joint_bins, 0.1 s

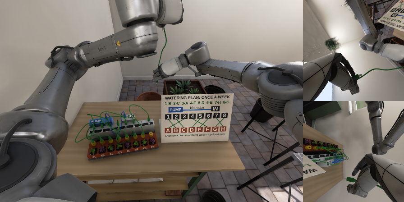R joints 97 13 -106 43 3 64 31, 670 240 354, 25 64 -73, -89 45 10, 17, tips 15 28 134, 16 74 135, 7 47 80, -11 43 72. L joints 72 58 -38 136 29 -96 -4, 628 213 625, 78 54 -31, -59 80 -8, 0, tips 18 -39 122, 19 -61 124, 7 -49 67, -11 -47 60. Torso joints 809. Base. Head 24 42. Camera 134 37 714, 68 30 -67, 41 -91 0

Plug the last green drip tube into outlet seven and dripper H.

128 127 128 128 128 128 128 25 128 129 128 128 128 128 128 128 128 128 128 128 128 128 128 128 128 128 128 0 128 128 128 128 128 128 128 128 128 128 128 128 128 128 128 128 128 128
